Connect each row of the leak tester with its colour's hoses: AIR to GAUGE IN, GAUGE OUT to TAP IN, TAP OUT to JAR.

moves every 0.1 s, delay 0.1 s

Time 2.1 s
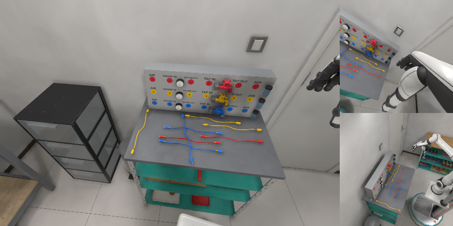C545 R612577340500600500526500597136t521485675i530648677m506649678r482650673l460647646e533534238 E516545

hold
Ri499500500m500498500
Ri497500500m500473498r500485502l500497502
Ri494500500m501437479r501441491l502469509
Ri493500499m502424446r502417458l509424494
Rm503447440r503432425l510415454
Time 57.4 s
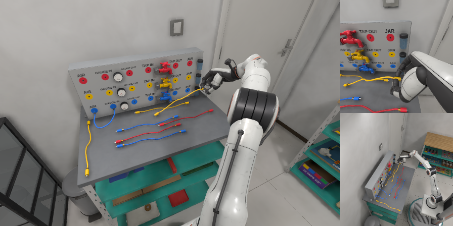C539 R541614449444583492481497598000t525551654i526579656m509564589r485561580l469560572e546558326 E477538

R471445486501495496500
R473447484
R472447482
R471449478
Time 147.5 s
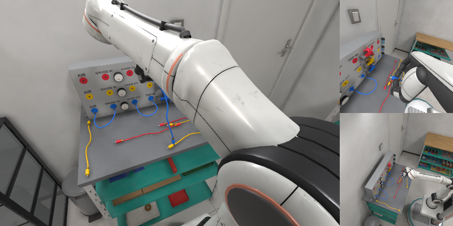C539 R486574392489592538595498532000t525551654i526578656m509564589r486561579l469560572e523535271 E477538

R545508537507521490500
R544509542507519490500
R543511546506515490500
R540515547505511490500
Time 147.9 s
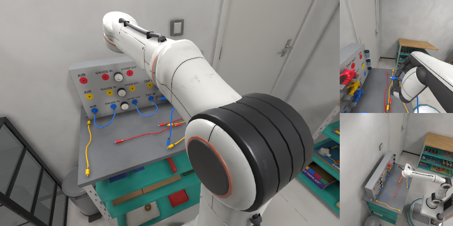C539 R506577410514587548599483503000t525551654i526578656m509564589r486561579l469560572e515536285 E477538

R537521547506507490500
R534527547506504489500
R530533547505500488500
R525539545504496487500
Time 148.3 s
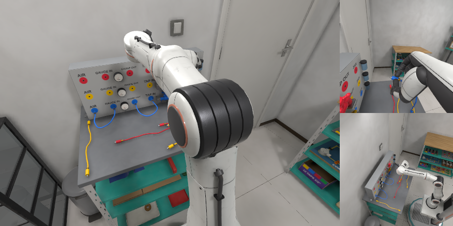C539 R523587431530580552595469492000t525551654i526578656m509564589r486561579l469560572e511541301 E477538

R520545541504493487500
R516550538503490487500
R514555534502487487500
R512558529501486487500
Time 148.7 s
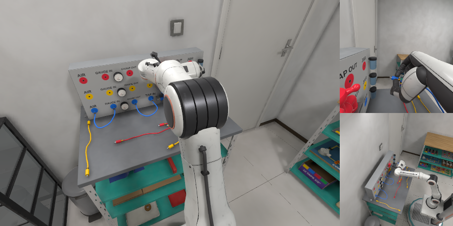C539 R531606449538572559588452501000t525551654i526578656m509564589r486561579l469560572e510547314 E477538

R510554521500485485500
R508550516499485484500t503513494i502490495
R504540510498486485500
R501532506498489488500
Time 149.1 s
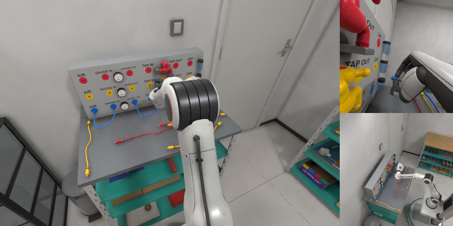C539 R536627458540564566574435519000t525551654i526578656m509564589r486561579l469560572e510553323 E477538

R499521503498492491500
R499515502499495494500
R499508501499497497500t502512495i502491496
Rt502508497i501494498r500500499
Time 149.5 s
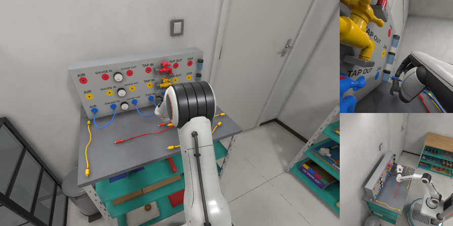C539 R535636460540560569563427528000t526551654i526578656m509564589r486561579l469560572e510555326 E477538

Rt501506497i500496498
R500500499500500500500i500496498
hold
R500499499t501505498i501495498
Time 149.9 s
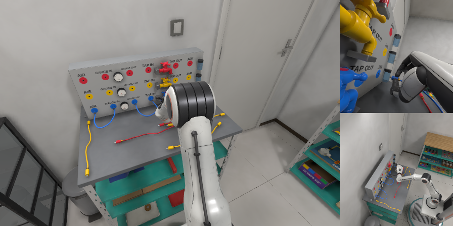C539 R535636460540561569562427528000t526551654i526579657m509564589r486561579l469560572e510555327 E477538

hold
hold
Rt500506498i501493497
hold
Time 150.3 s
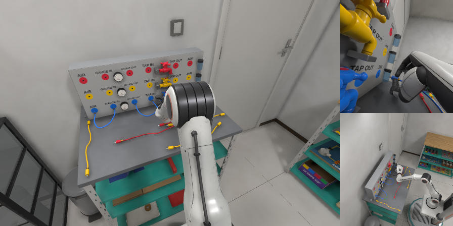C539 R535636460540561569562427528000t526551654i526579657m509564589r486561579l469560572e510555326 E477538

R500499500t500507497m500500501r499500500l500500501
R497500506t501511495i502489494r499500501
R494500513t501512494i502488493
R492500516t501513494i502487493
